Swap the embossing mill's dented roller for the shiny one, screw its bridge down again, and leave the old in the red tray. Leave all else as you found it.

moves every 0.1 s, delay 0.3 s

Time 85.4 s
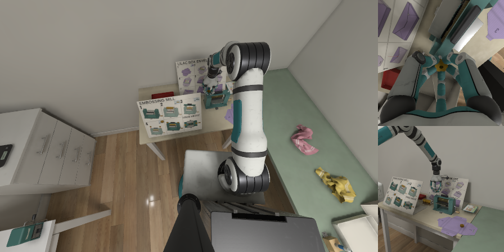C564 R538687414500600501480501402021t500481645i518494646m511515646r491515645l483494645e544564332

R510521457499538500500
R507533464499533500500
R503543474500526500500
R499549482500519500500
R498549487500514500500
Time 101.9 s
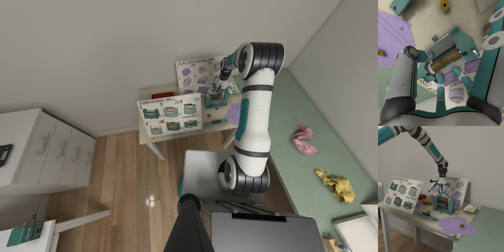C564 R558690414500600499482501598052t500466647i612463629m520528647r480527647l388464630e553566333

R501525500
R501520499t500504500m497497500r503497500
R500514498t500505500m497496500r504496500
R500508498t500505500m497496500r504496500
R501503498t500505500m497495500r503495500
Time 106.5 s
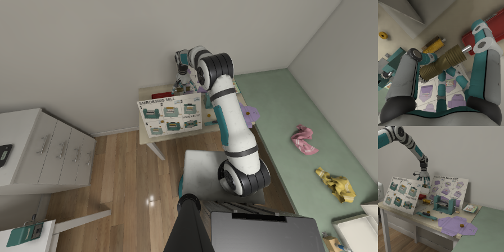C564 R491684419500600500482500598028t500474646i589471645m510517644r491517644l411471645e523574333

B506522500
B511537500
Rt500546460m503467482r497468482 B514547500
B515552500
B514551500
B513545501
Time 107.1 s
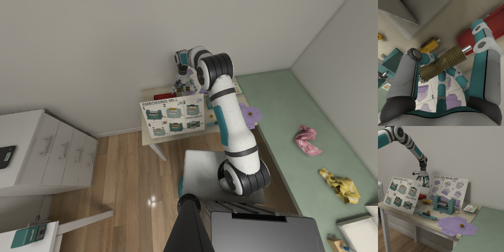C564 R490684419500600500482500598028t500473646i589471645m510517644r491517644l411471645e520575334

B510534501
B505519500
hold
hold
hold
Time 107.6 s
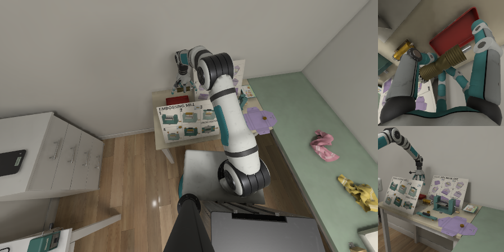C564 R491684418501600500482501598028t500473645i589471645m510517644r491517644l411471645e523574333

hold
hold
hold
hold
hold
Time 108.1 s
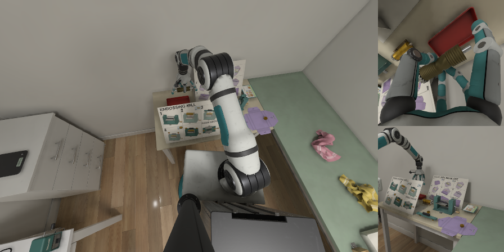C564 R491684419500600500482500598028t500473645i589471645m510517644r491517644l411471645e522574334

R497504498
R491511497500501500500
R485520495
R481527494499501500500t500546459m503468482r496468483
R477531493499502500500
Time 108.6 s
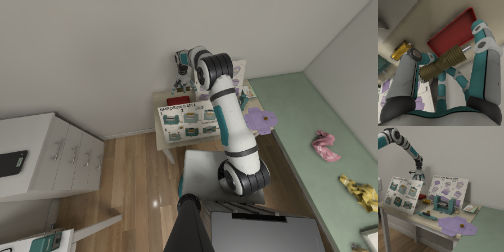C564 R490685419500600500482500598028t500473645i589471645m510517644r491517644l411471645e522575334

R477532493
R481526494500502501500
R487519495
R492511497
R495506497500500500500
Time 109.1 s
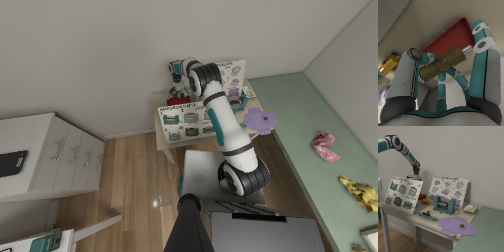C564 R479701416501600498484502599028t500473645i589471645m510517644r491517644l411471645e515587336

R498501498
R500498499
hold
hold
hold
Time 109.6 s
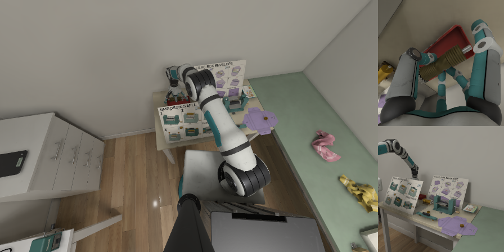C564 R474708414500600498486502599028t500473645i589471645m510517644r491517644l411471645e513593337

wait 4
R508502503499498500500
R515508508499495500500
R521517512498493500500
R522522512498492499500
R515525508499495499500
R506523502500498500500
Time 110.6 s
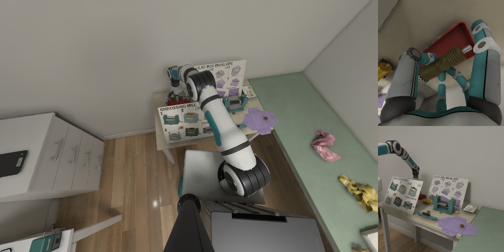C564 R477711417500600497482503598028t500473645i589471645m510517644r491517644l411471645e514596338

R501517499
R501511499t500538472m501475488r498475488
R501504499t500515493m499493497r501493497
Rt500499500m501500500r499500500
R501498498m501500500r499500500
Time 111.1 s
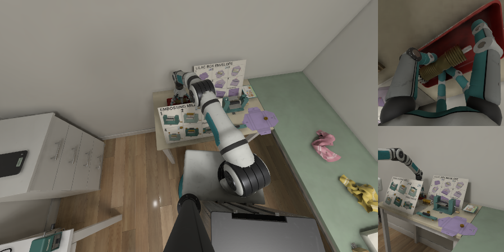C564 R483724420502600494475506597028t500473645i589471645m510517644r491517644l411471645e516610341

R501498499t500499500
Rt500500499m502500500r498500500
Rt500499499m503501500r497502500
Rt500499499m503502500
Rr496502500
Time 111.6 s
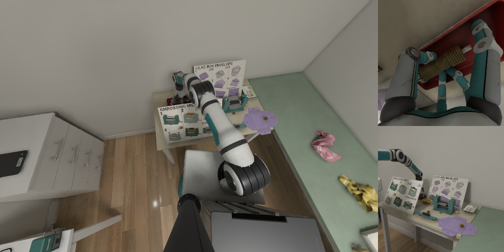C564 R483725421501600495475505597032t500470646i589471645m510519644r491519644l411471645e516611342

Rm500501500r497503501
Rr497503501
R501497499
R501490499t500501500
R502482498r498503501
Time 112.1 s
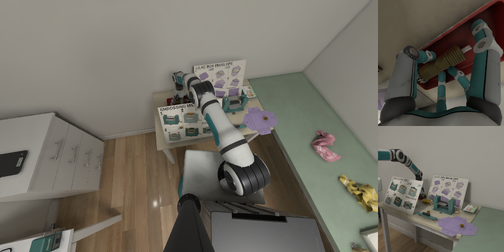C564 R483725421502600495475505597035t500469645i589471645m513521644r489519643l411471645e516611342

R505475496t500501501i509497495m503503501r497503501l491497495
R511472494501500499500t500498501i513496492m506505501r495505501l487496492
R523479488502501497500i513496492m507506502r495505502l487496492
R534488483503502496500t500497501i512496492r496504501l487496491
R542494479504502495500i509497494r497502501l490497493
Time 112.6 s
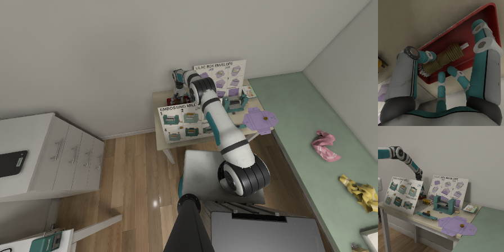C564 R484718420501600495475505597038t500470645i590471644m512521644r486522645l410470645e517604341

R545495478504502495500i507498495l491497493
R545495477504502494500i507498495m501501500l494498495
R545495478505502494500
R545495478505502495500t500499500l498499498
R544495478504501495500
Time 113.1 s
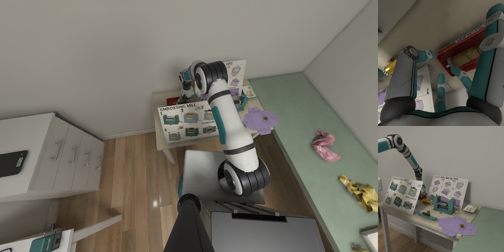C564 R502712412508600501478501598050t500467646i608465633m519527646r481527646l391465633e523583338

R537496482503501495500l499500499
R529497486503502496500
R519498490
R512498493501500498500
hold
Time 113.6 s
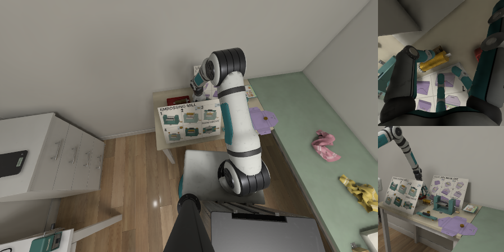C564 R525710401518598509480494598052t500466646i612464630m520527646r480527646l388463629e531569333

R502498499
R501499499
hold
hold
hold
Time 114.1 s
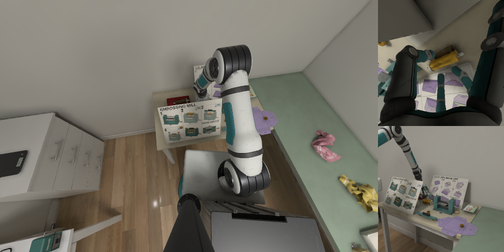C564 R531710398521597511481493598052t500466646i612464630m520527646r480527646l387464629e533567332

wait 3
R501504507
R502510514500501500500
R502514518
R501515519
R501518512
R501520503t500501500m500499500r501499500
R501517499t500504500m498496500r503497500
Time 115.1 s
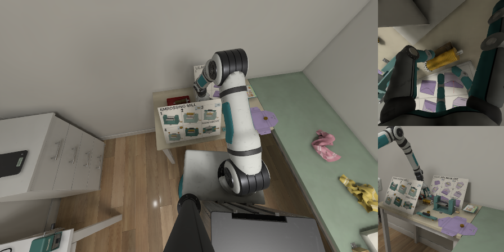C564 R532714404521597510482493598052t500466646i612464630m520528646r480527646l387464629e533572336

R501511498
R501505499t500504500m497497500r503496500
Rt500504500m497497500r502496500
Rt500504500m498497500r502496500
Rt500504500m498497500r502496500
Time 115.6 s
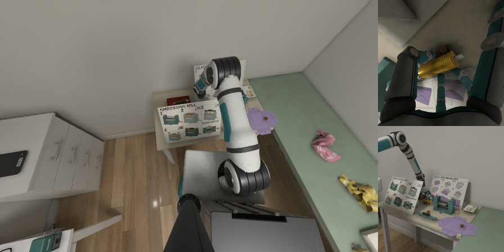C564 R532723407521597510482493598046t500469646i612464630m519525646r482525646l387464629e532581340

Rt500504500m498497500r500501500
Rt500501500m501500500r500499500
Rt500513493i498501502m494491495r508489494l503501502
R501500499t500526484i495502504m487481488r515478486l505502505
Rt500534476i494502505m482474481r519472479l506502505
R501497499t500532477i494502505r516473481l506502505
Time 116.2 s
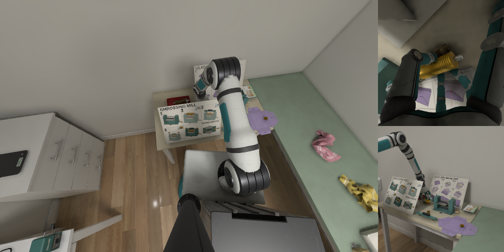C564 R532724407521597511482493598038t500474647i612464630m515522646r484522647l387464629e532581340

R501492499t500531479i494502505m488476485r511475484l506502505
R500485499t500526484i494502505m493480489r506479488l506502505
R500477499t500528481i494502504m493478487r507476486l506502504
R500471499t500531478i493502504m492475485r508474484l506502504
R501472500t500533477i494502504m491474484r509472483l507502504
